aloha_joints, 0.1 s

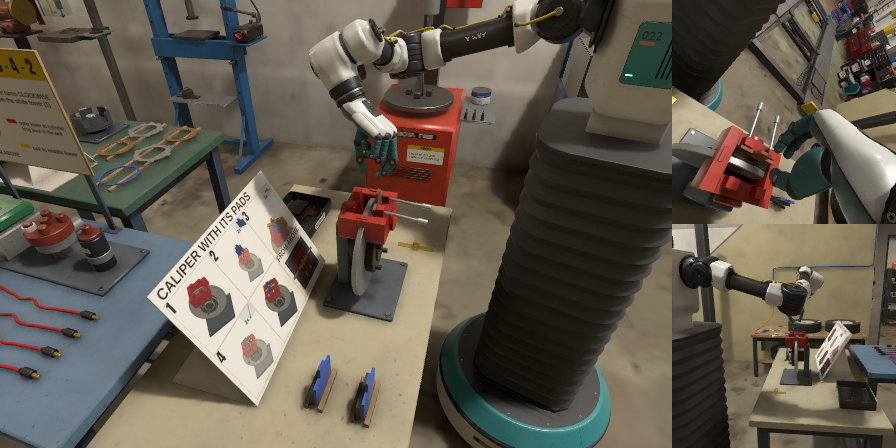R joints 16 70 103 108 -93 -81, 395 -408 1092, 22 -1 -98, -12 99 -4, 19, tips 15 30 124, 24 64 126, 6 64 125, -10 40 66, -21 39 59. Torso joints 432. Base. Camera 1016 -62 1490, -65 -46 -60, -56 83 -4
[0.285, 1.226, 1.803, 1.878, -1.631, -1.415, 0.20, 0.015, 0.030, 0.124, 0.024, 0.064, 0.126, 0.006, 0.064, 0.125, -0.010, 0.040, 0.066, -0.021, 0.039, 0.059, 0.432, 0.000, 0.000, 0.000]

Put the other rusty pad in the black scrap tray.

[0.226, 1.221, 1.810, 1.931, -1.588, -1.590, 0.20, 0.015, 0.030, 0.124, 0.024, 0.064, 0.126, 0.006, 0.064, 0.125, -0.010, 0.040, 0.066, -0.021, 0.039, 0.060, 0.432, 0.000, 0.000, 0.000]
